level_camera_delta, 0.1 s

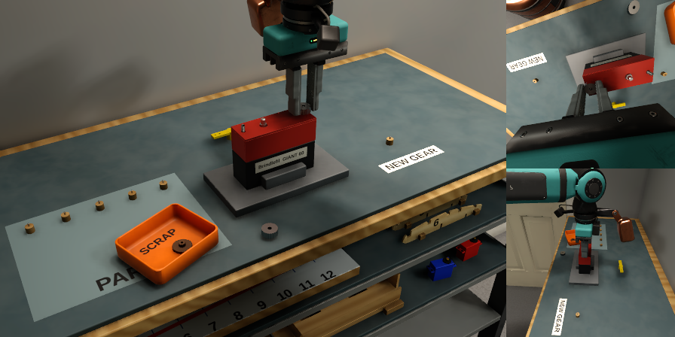R 66 390 742, 0 100 0, -89 0 -46, 20. Camera 520, -1 56 83, 100 2 0

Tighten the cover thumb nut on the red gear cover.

R500500500500539500480
